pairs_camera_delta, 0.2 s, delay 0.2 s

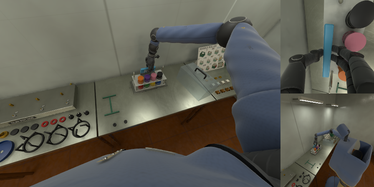R 83 -258 1034, -9 44 89, 29 87 -40, 16, tips 0 -20 176, 15 18 178, -15 18 178. Base. Head -2 54. Camera 885, 0 -58 -81

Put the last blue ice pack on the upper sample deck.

position x=-1 y=+8 z=+12 rotation rx=+0.4 ry=+0.7 rz=+0.1 grip=-15 thumb thumb_x=+0 thumb_y=+21 thumb_z=-9 index index_x=+0 index_y=-16 index_z=-7 middle middle_x=+0 middle_y=-17 middle_z=-7 | base forward=+0 left=+0 turn_left=+0.0 | head pan=-0.1 tilt=+0.0
